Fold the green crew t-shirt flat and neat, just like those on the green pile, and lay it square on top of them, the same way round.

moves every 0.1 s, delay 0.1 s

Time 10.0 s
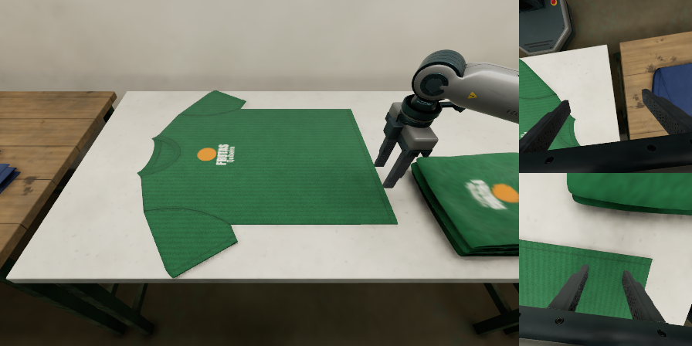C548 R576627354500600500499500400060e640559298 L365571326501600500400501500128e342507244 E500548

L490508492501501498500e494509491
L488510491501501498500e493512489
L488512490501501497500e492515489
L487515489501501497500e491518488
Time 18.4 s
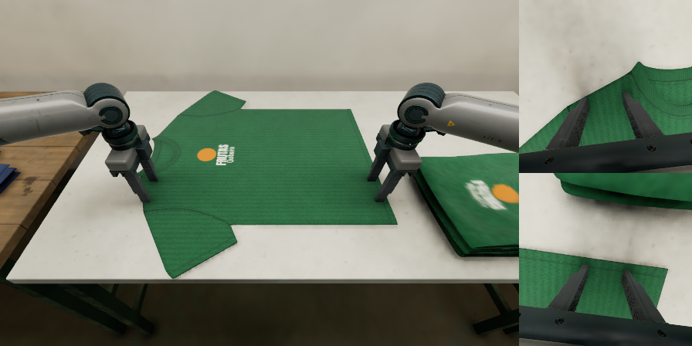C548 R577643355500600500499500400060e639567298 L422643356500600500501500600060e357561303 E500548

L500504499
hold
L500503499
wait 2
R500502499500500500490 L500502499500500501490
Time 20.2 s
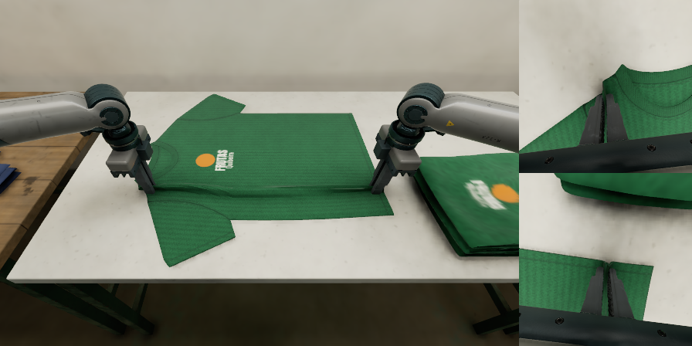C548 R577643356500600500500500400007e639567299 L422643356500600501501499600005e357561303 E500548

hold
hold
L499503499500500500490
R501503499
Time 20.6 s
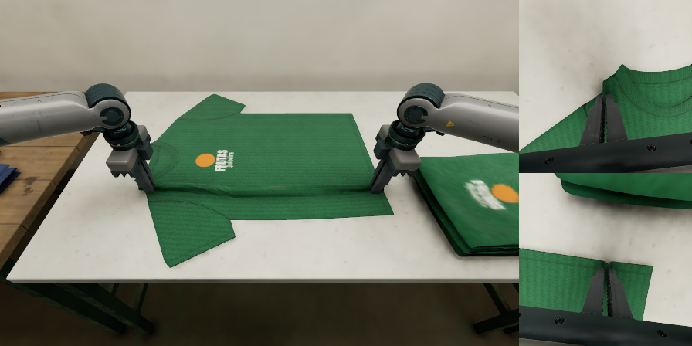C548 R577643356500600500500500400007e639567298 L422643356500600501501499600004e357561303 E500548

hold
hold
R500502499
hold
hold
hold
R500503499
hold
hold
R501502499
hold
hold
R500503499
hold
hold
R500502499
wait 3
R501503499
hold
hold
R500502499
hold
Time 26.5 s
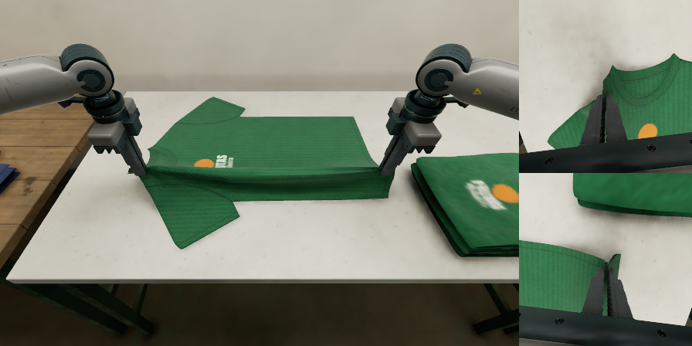C548 R577621356500600503499503400007e641558297 L422621356500600503501497600004e355552301 E500548

R500462501503500500500 L500461501503500500500e500480498
R500461501503500500500e498483502 L500461501503500500500
R501462501503500500500e498481501 L500461502503500500500
R500461502503500500500e498480501 L500461502503500500500
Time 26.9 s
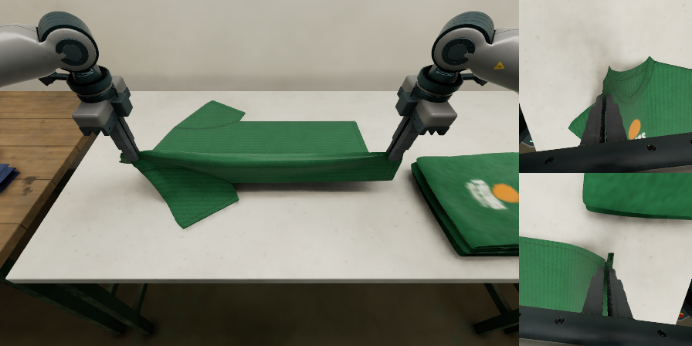C548 R577608357500600507499507400007e641552297 L422608357500600507501493600004e355545300 E500548

R501462501503500500500e498483501 L500462502503500500500
R500461502503500500500 L500461502503500500500
R501461502503500500500 L500461502503500500500
R501461502503500499500 L499461502503500500500
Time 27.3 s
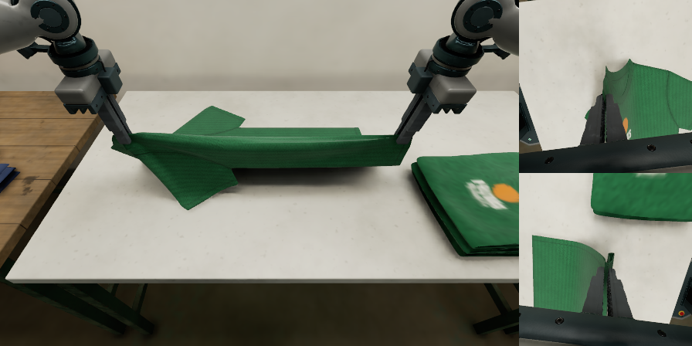C548 R577596357500599510499510401007e641547297 L422596358500599510501490599004e355540299 E500548

R500461502503500499500 L499461502503500500500
R500461502503500500500 L499461503503500500500
R500463502503500500500 L500463503503500500500
R501465502503500500500 L500465503503500501500
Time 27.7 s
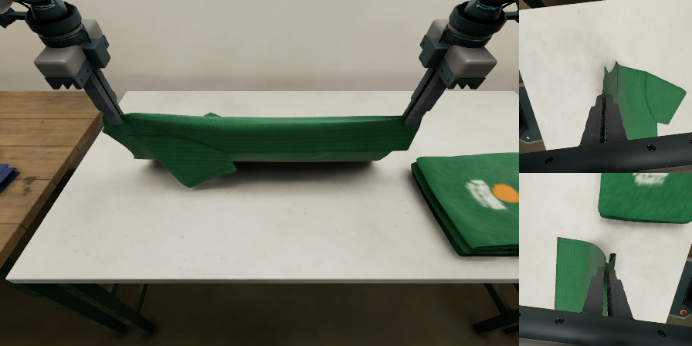C548 R577584358500599514499514401007e640542297 L422584359500599513501487599004e356535299 E500548

R501469502 L500469503
R501473501502501500500 L500473503502500501500
R500479501502501500500 L500479502502500500500
R500484500 L500485501
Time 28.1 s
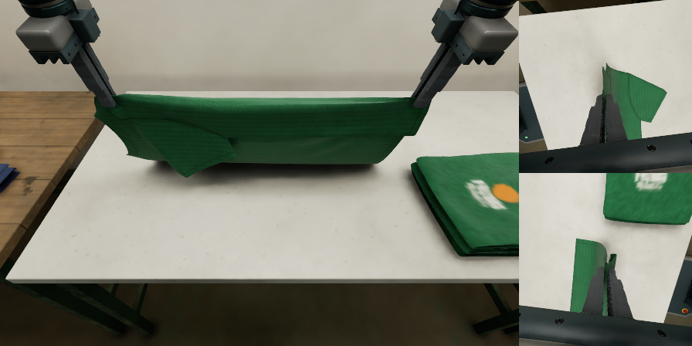C548 R578575359500599516498516401007e639538297 L422575360500599516501484599004e357531300 E500548

L499490500
hold
R500497499
hold
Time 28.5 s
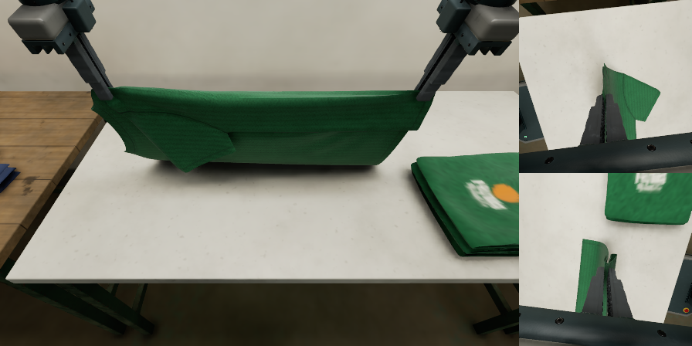C548 R578573359500599516498516401007e638537298 L422573361500599516501484599004e358530299 E500548

hold
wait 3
R500496498501500500500e500494498 L500496498501500500500
R500492497502500500500e501490496 L500492497502500500500
R500487496503500499500e501484494 L500486496503500500500
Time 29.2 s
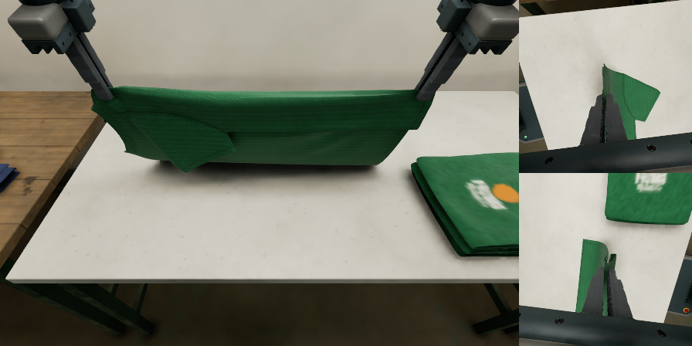C548 R577572359500599517498517401007e639536297 L422572361500599517501483599004e357530299 E500548

R500482495504500499500e501485494 L500482495504500500500
R500477494505500500500e501487494 L500477494504500500500
R500473494505499500500e501488494 L500473493505500500500
R500469493506499500500 L500469493506500500500
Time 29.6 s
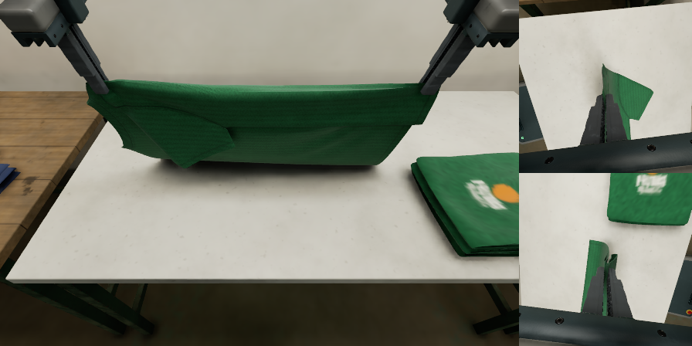C548 R577567358501598521498521402007e639531294 L422567359500598521501479598004e357528297 E500548

R500467492506500500500 L500467492506500500500e499485492
R500466491506500500500 L499466492507500500500
R501466492506500500500e501483491 L499466492506500500500
R501466492507500500500e501479488 L499466492507500500500
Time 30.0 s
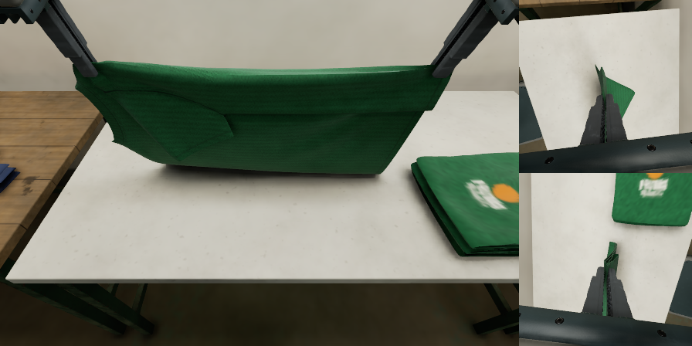C548 R577556356500596527499527404007e640526292 L422556357500596528501472596004e356523294 E500548

R500466492507500500500e501479488 L500466492506500500500
R500466492507500500500e500482490 L500466491507500500500
R500465492506500500500 L500465491507500500500
R500465492506500500500 L500466492507500500500
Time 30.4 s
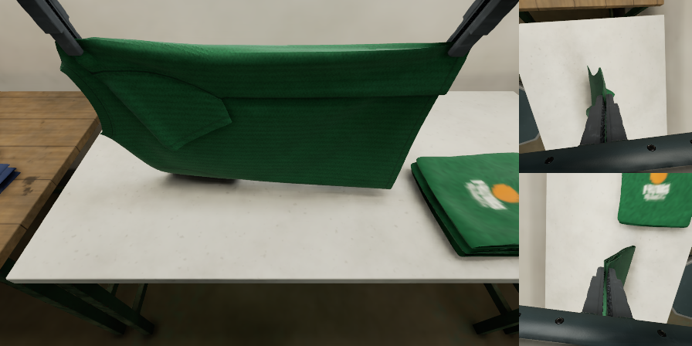C548 R577546354500594535499535406007e640520288 L422546355500594535501465594004e356519292 E500548

R500465492507500500500e498483491 L500465492507499500500e501482490
R500466492507500500500e499480487 L500466492506499500500e501478486
R500466491507500500500e499480487 L499465492507500500500e501479485
R500465491507500500500e498483489 L499465491507500500500
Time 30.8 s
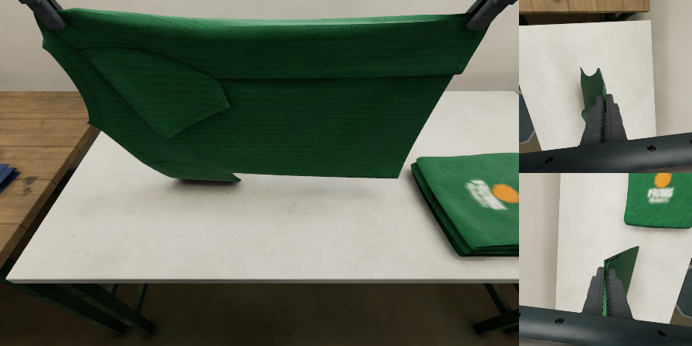C548 R577535352500591541499541409007e640514284 L422535353500591541500459591004e356512288 E500548

R500465491507500499500e497485492 L499465492507500500500
R500466492506500499500e497483490 L500467492506500500500
R500468493506500500500e498481487 L500468493506500500500e503484490
R500472493506500500500e498483487 L500471493506500500500e502482487
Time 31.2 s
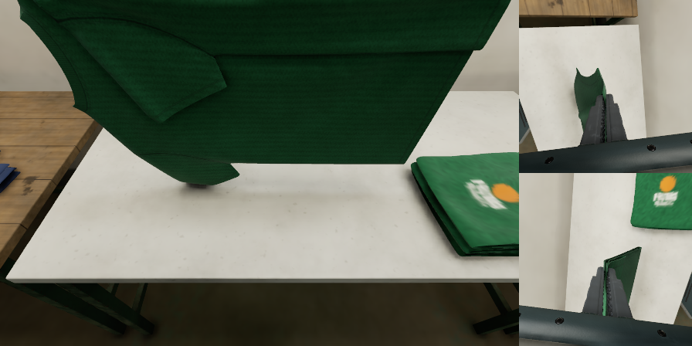C548 R577524350501588548499548412007e639508281 L422524351500588548500452588004e357507285 E500548

R500475493505500500500 L500474493505500500500e502484487
R500480494504500500500 L500480494504500500500
R500485496503500500500 L500485496503500500500
R500491498
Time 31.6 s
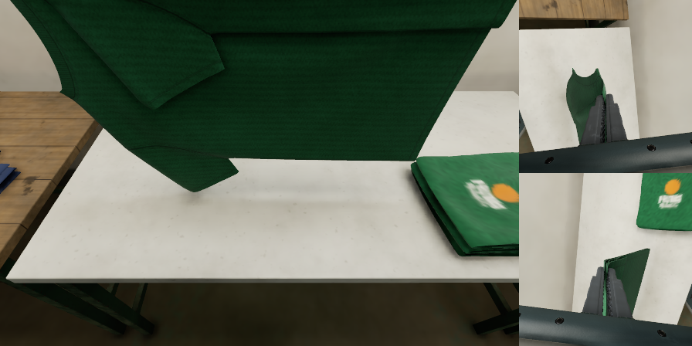C548 R577516348500585552499552415007e639505278 L422516349501585552500448585004e357503282 E500548

R500495499
hold
hold
hold
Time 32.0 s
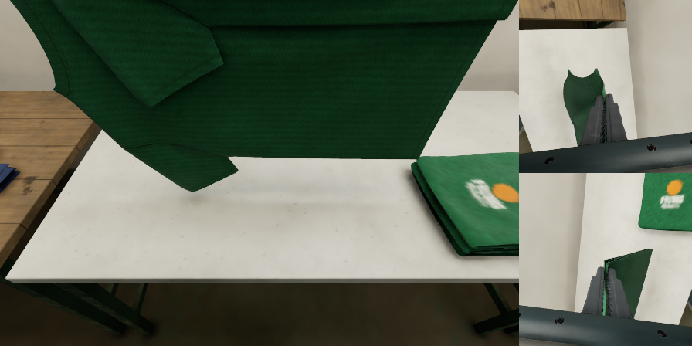C548 R577515348500585553499553415007e639505278 L422515349501585553501447585004e357503281 E500548

hold
hold
hold
hold
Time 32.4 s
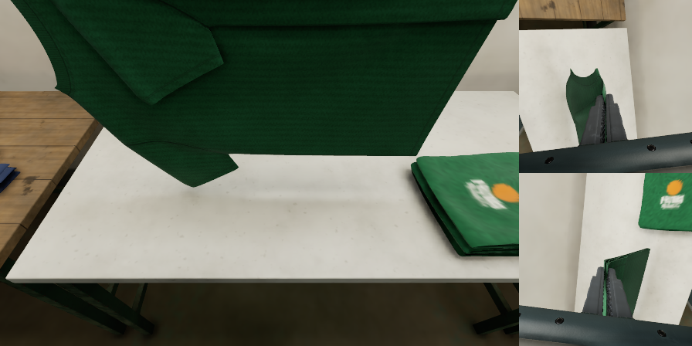C548 R577515348500585553499553415007e639505278 L422515349501585553501447585004e357503281 E500548

hold
hold
hold
hold
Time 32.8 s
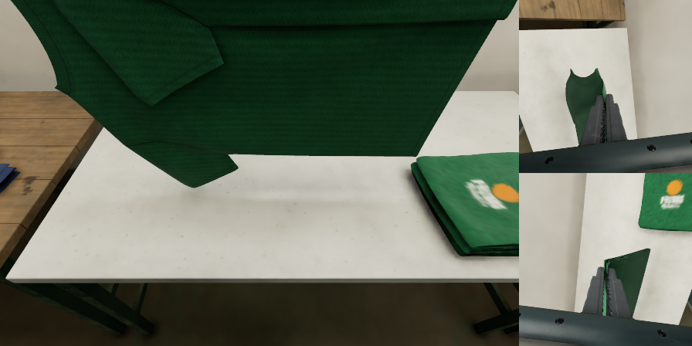C548 R577515348500585553499553415007e639505278 L422515349501585553501447585004e357503281 E500548

hold
hold
hold
hold
R500500502 L499500502
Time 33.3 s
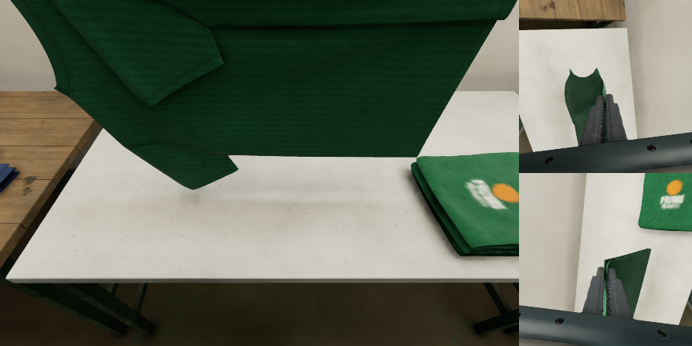C548 R577515348500585553499553415007e639505278 L422515349501585553501447585004e357503281 E500548

R500501506 L499501506
R500504512 L499504512
R500506516 L499506517
R501509521 L499509522
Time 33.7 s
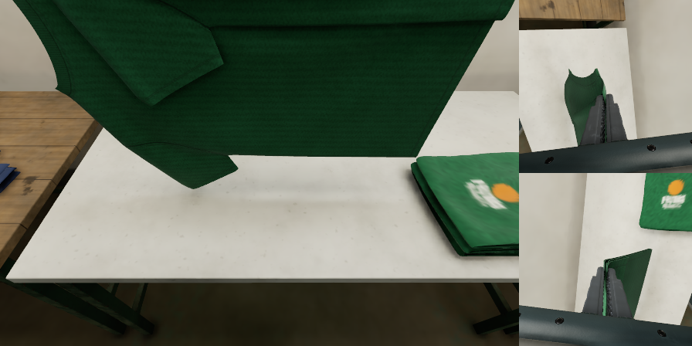C548 R577515351500585553499553415007e638505280 L421515352501585553501447585004e358503283 E500548

R501512525 L499512525501500500500
R501514527 L500514527
R500516528 L500516528
R500518528500500500500 L500517528e505506513
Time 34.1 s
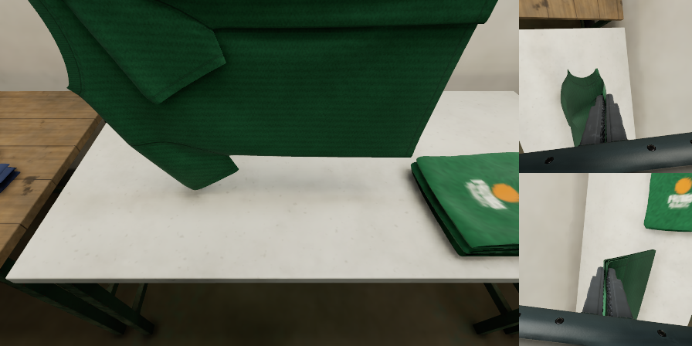C548 R578520359500585553499553415007e637508283 L421520360501585553501447585004e359506287 E500548

R500519527 L500519528500500500500
R500520527 L500520527
R500521526500500500500e495507512 L500521526
R501521526 L499521526500500500500
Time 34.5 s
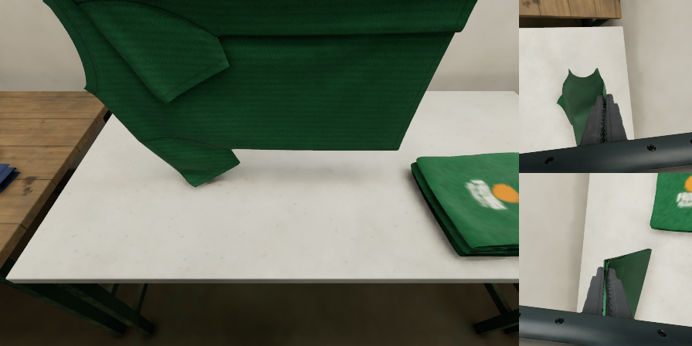C548 R577526368500585552499552415007e636511288 L422526369501585552501448585004e360509291 E500548

R500522526 L499521526
R500521526500500500500 L499521526
R501521526 L500521526
R500521526 L500521526500499500500
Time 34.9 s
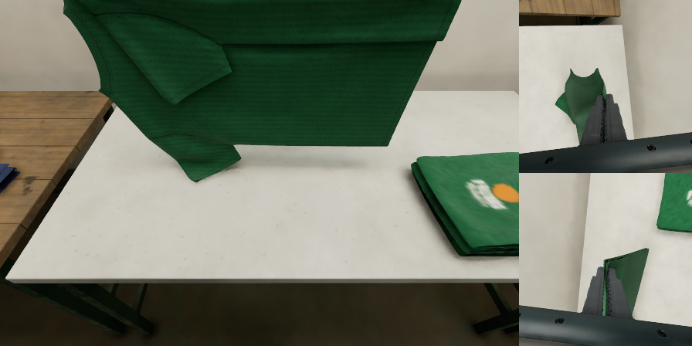C548 R578534377500586552499552414007e634513291 L421533378501586552501448586004e362512295 E500548

R501521526500500500500 L500521526e508507515
R500521526 L500521526e508507514
R500521526500500500500 L500521526500500501500
R500521525 L499521526
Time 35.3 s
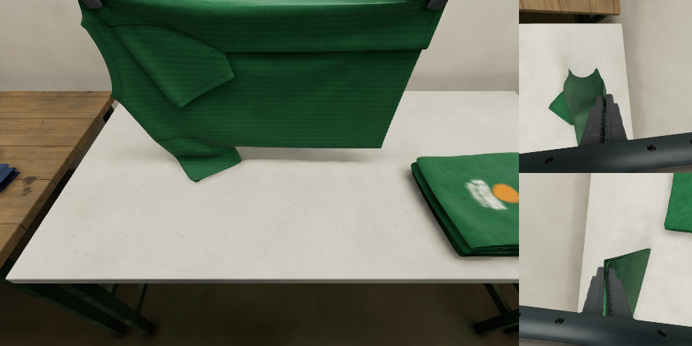C548 R578541386500586551500551414007e632516296 L422541387500586551500449586004e364515299 E500548

R500521525499500499500 L500521526500500500500
R500522525 L500521526500500500500
R500522526 L500521526500500500500
R501522526 L499522525
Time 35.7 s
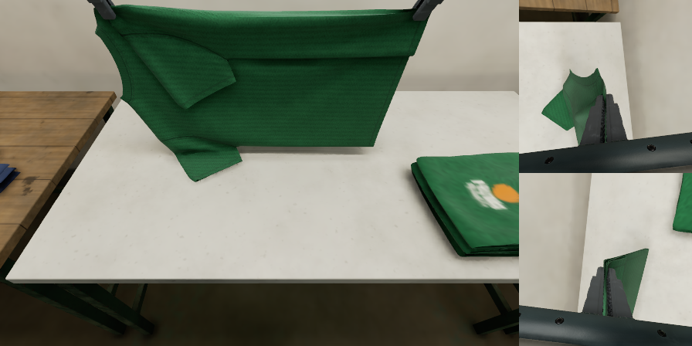C548 R578549394501587550500550413007e629519301 L422548396500586550500450586004e367518304 E500548

R501521525500500500500 L500522525500500500500
R501521525 L500522525500500500500
R500521525 L500522525e513509516
R500522525500500500500 L500522525500500500500
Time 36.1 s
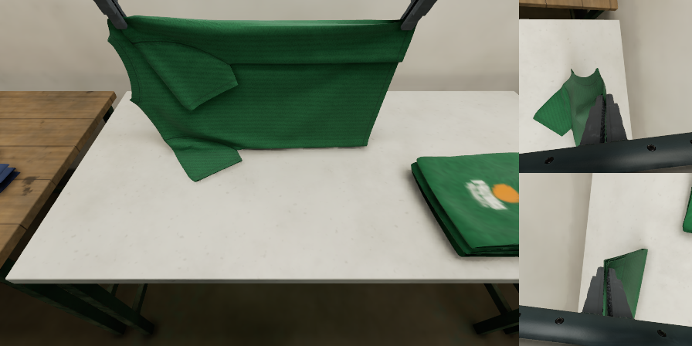C548 R578556403501587549500549413007e626523305 L422556405500587549501451587004e370522308 E500548

R500522525 L499522525
R501522525 L499522525500500500500
R500522525500500500500 L500521525
R500523525 L500522525500500500500
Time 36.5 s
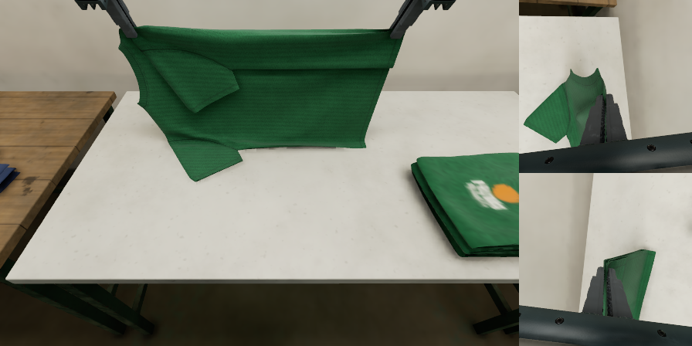C548 R578564412500588548500548412007e622526310 L422564413500587549501451587004e374525313 E500548

R500523525 L500522525
R500523524500500500500e482510517 L500522524500500500500
R501521523 L499521523
R500519520 L499519521
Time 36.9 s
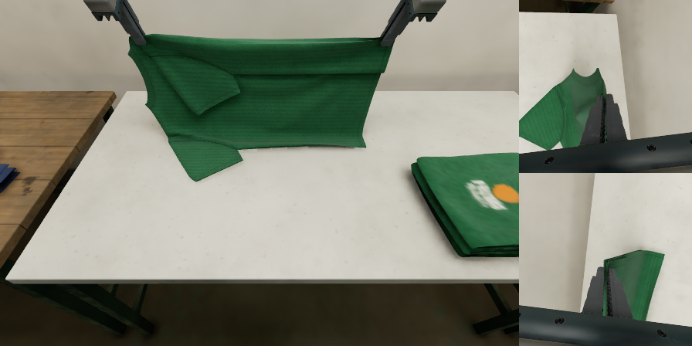C548 R578572420500588548500548412007e617530315 L422571422501588548501452588004e379529318 E500548

R500516517500501500500 L499516518500500500500
R500513514 L500513514
R500509510 L500509510
R501505505
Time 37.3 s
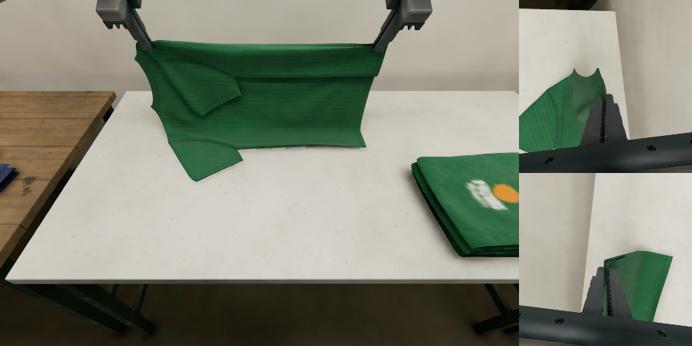C548 R578577426500588547499547412007e614532318 L422577428501588547501453588004e383532321 E500548

hold
R500499499 L500499499
hold
hold
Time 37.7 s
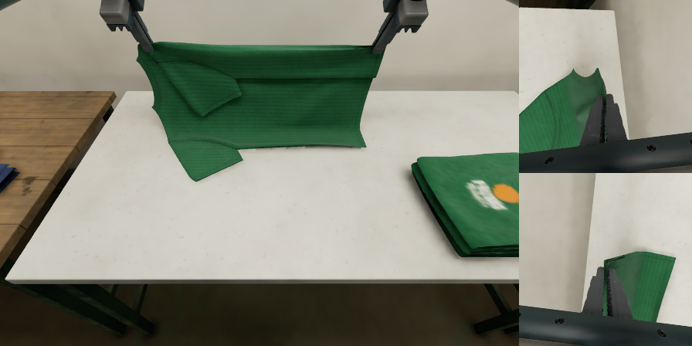C548 R578578427500588547499547412007e613532318 L422578429501588548501452588004e383532321 E500548

hold
hold
hold
hold
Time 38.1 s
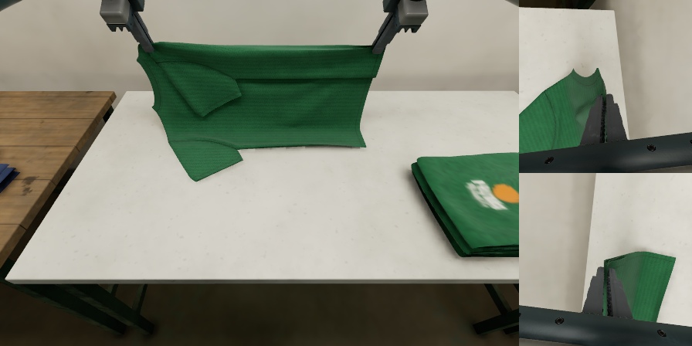C548 R578578427500588547499547412007e613532318 L422578429501588547501453588004e383532321 E500548

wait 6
R500500497 L500500497
R500502495 L500502495
R500504491 L500505491e497500499
R500506488501500500500 L500507488501500501500
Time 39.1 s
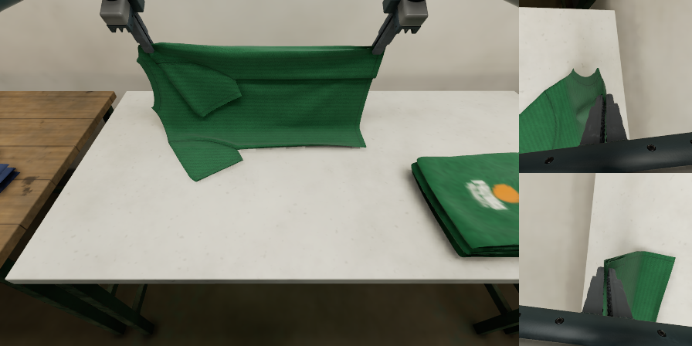C548 R578579426500588547499547412007e614533318 L422579428501588548501452588004e382533321 E500548

R500508485 L500508485
R500509483502500500500 L500510483502500500500
R499511481 L501511480
R500512479502499500500 L500513478
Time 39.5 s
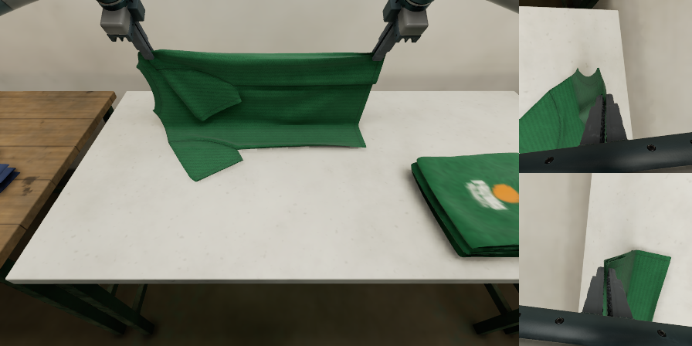C548 R578582422501587549499549413007e619534315 L422582423500587549501451587004e377533318 E500548

R499512478 L500513477501500500500
R500512477502500500500 L500513477502500500500
R500511476502500500500 L501512476
R500511476503500500500 L500511476503500500500
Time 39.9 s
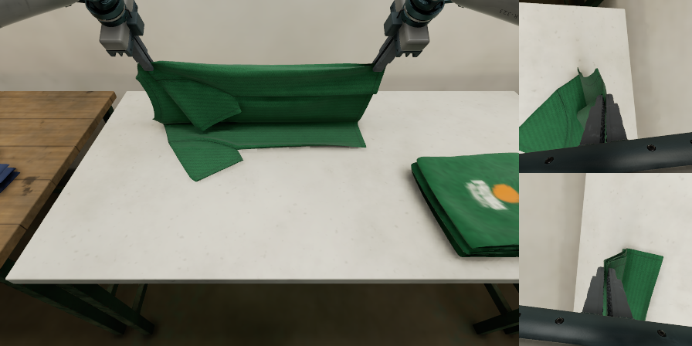C548 R578587415501586551500551414007e626537310 L422587416500586551501449586004e371536313 E500548

R500511476503500500500 L500511476
R500511476 L500511476503500500500
R500511476502500500500 L499511476e486504488
R500511476502500500500e514505487 L500511476503500500500
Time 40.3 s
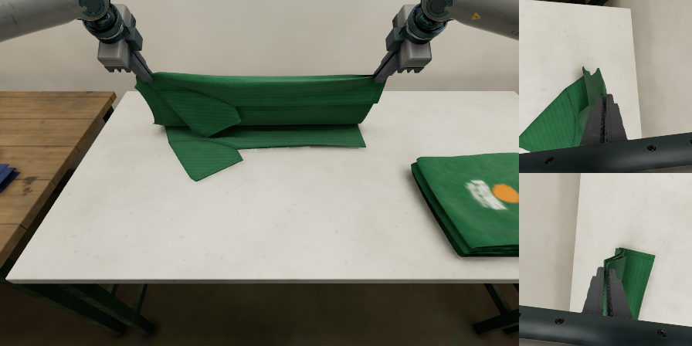C548 R578590407501585553500553415007e631539306 L422591409500585553501447585004e365538309 E500548

R500511476503500500500 L499511476
R500511477503500500500 L500511476503500500500
R500512477503500500500 L500512476503500500500
R500513477502500500500 L500513477503500500500
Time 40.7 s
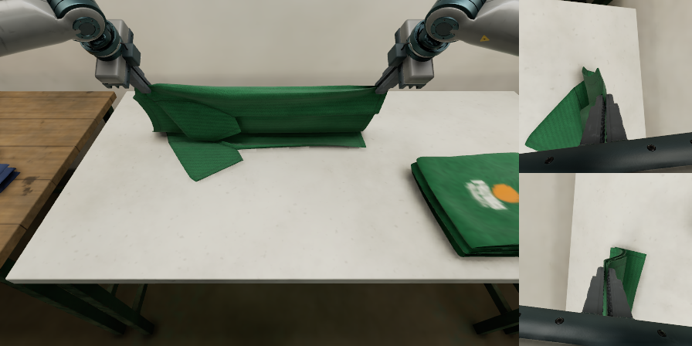C548 R578594400501583556500556417007e636541301 L422595402500583556501444583004e360539305 E500548

R500513477503500500500 L500513477503500500500
R500513478503500500500 L500513478503500500500
R500513478503500500500 L500513478503500500500
R500513478503500500500 L500514478503500500500
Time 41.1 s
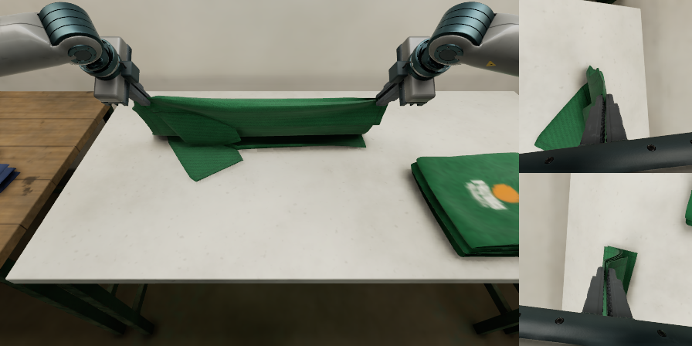C548 R578599393501581559500559419007e640544297 L422599395500581559501441581004e356542301 E500548

R501514478503500500500 L500515478503500500500
R500515479503500500500 L500516478503500500500
R500515479503500500500 L500515479503500500500
R500516480503500500500 L499515479503500500500
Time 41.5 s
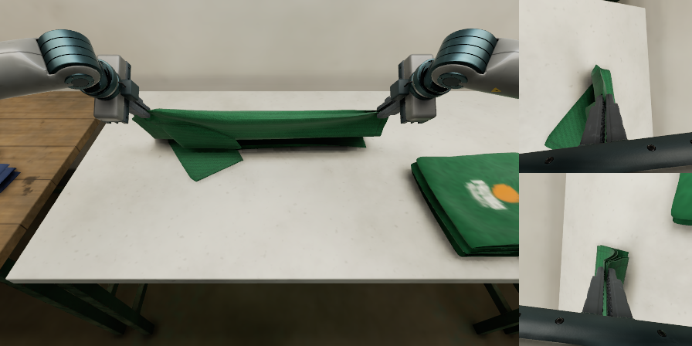C548 R578604387501579562500562421007e644547293 L422604388500579562501438579004e353546297 E500548

R500516480503500500500 L499516480503500500500
R500516481503500500500e508509490 L499516480503500500500
R500516482504500500500e508509490 L500517480504500500500
R500517482504500500500e506509491 L500517480504500500500
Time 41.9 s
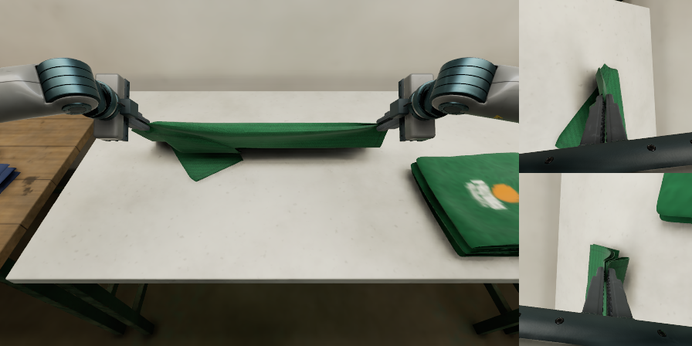C548 R578610381501577564500564423007e647551289 L422610382500577564501436577004e350550294 E500548

R500518482504500500500 L500517481504500500500e494510492
R500519482503500500500 L500518481503500500500
R500518483503500500500 L500517482504500500500
R500519483504500500500 L500519482
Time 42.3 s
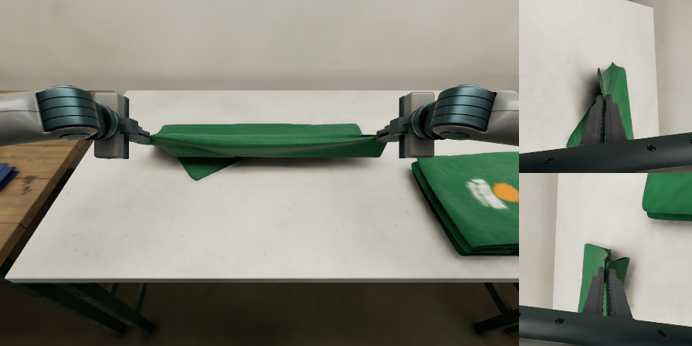C548 R578615376501574567500567426007e649553286 L422615376500574567501433574004e348552291 E500548

R500519484504500500500 L499519482504500500500
R500520484504500500500 L499519483504500500500
R500520485503500500500 L500519484
R500520485503500500500 L500520484503500500500
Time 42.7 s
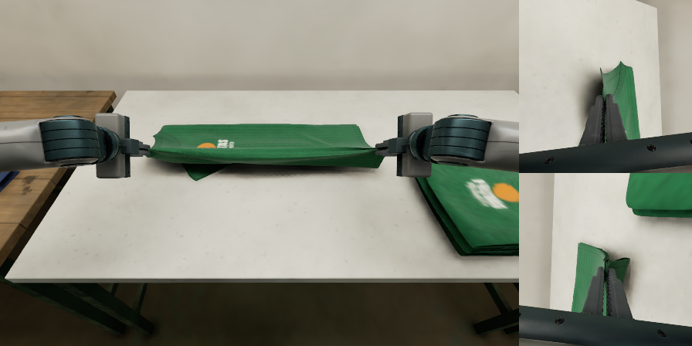C548 R578622371501571570500570429007e650558283 L422622371500571570501430571004e346557289 E500548

R500521486503500500500 L500521485503500500500
R500521486503500500500 L500521486503500500500
R501520487503500500500 L500520487503500500500
R500518488 L500519488
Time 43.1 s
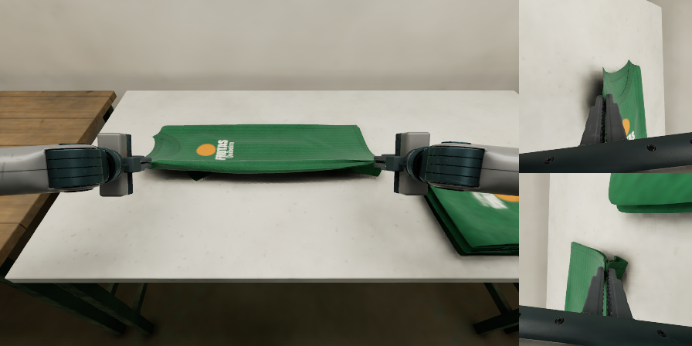C548 R577629367501569572500572431007e651562281 L422629366500569572501428569004e345562287 E500548

R500516490502500500500 L500517489502500500500
R500514491502500500500 L500515491502500500500
R500512493 L499512493
R500508494 L499508495
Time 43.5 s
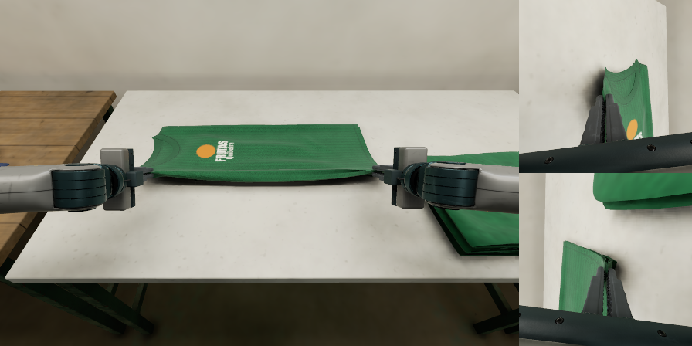C548 R578634364501567574500574433007e651566280 L422634364500568574501426568004e345566286 E500548

R500505496 L500504496501500500500
L500502498
hold
hold
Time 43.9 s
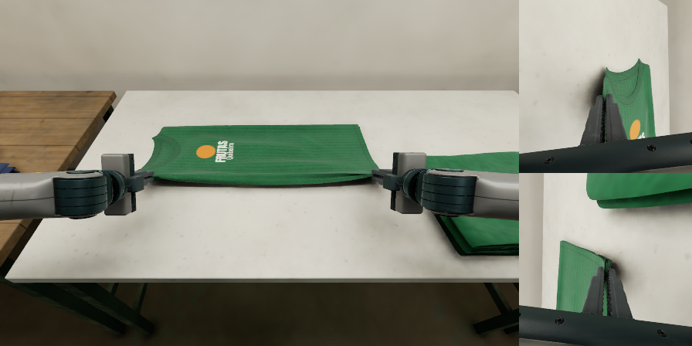C548 R577636363501567574500574433007e651567280 L422636363500567574501426567004e345567286 E500548

hold
R500500498 L500500497
R500500496501500500500 L500500495
R500501495 L500501494
R500502493 L500502493501500499500
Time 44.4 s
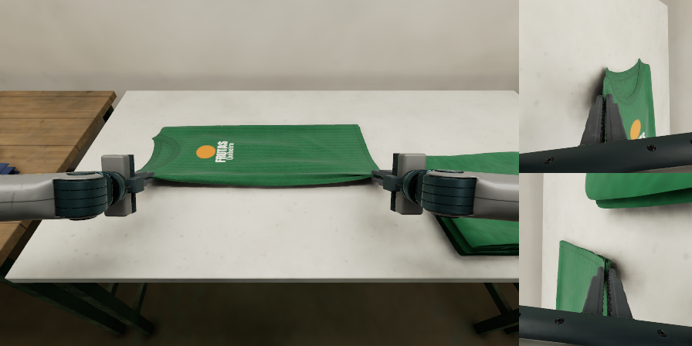C548 R578636362501567574500574433007e652567279 L422636362500567574501426567004e344567285 E500548

R499502494 L500502493
R499502494 L501502493
hold
hold
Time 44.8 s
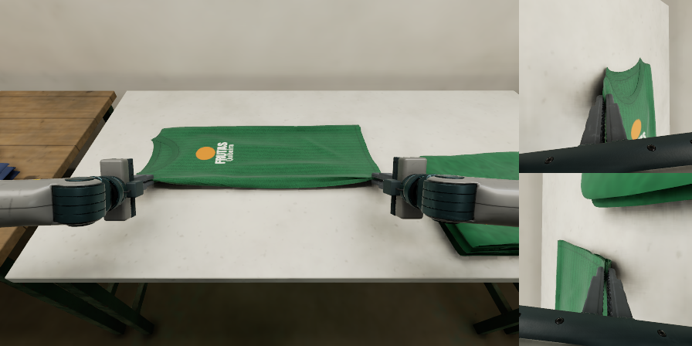C548 R577637361501567574500574433007e652568279 L422637360501567575500425567004e344568284 E500548

hold
hold
R500499498500500501519 L499500499500500500522
L499500500499501500500
hold
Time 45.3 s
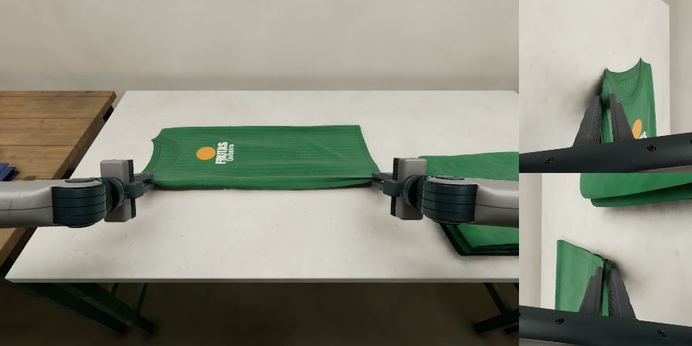C548 R577637361500567574499574433026e652568278 L422637360501567574500426567026e344568284 E500548

L500499499
R501498497 L499498497e501495501
R503497494499500500500 L497496494499500500500e499494498
R506495490497500500500 L495494490497500500500
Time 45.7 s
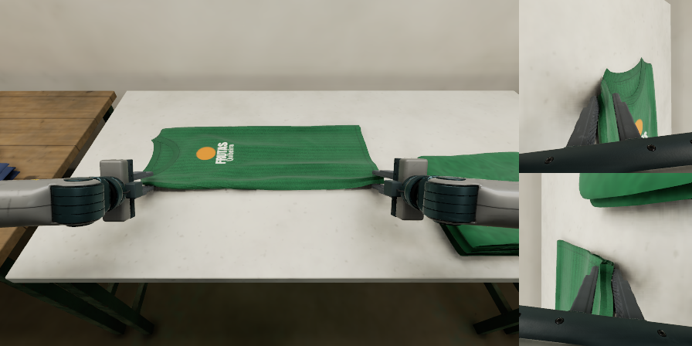C548 R578637360500567574499574433026e652568278 L421637360501568574501426568026e344567284 E500548

R508492486496500500500 L493492486496500500500
R509488485494500500500 L491488485494500500500
R509485485493500500500 L490485485493500500500
R509483486490500500500 L490482486490500500500
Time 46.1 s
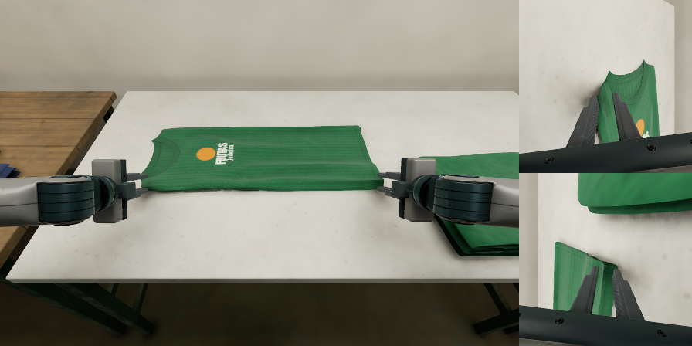C548 R580634356500571570499570429026e655565274 L419634356501572570501430572026e341564280 E500548

R509481487489500500500 L491481487489500500500
R507479488487500500500e503478497 L493479489487500501500
R506478490487500500500 L495478490487500501500
R503477492486500500500 L497477493486500500500
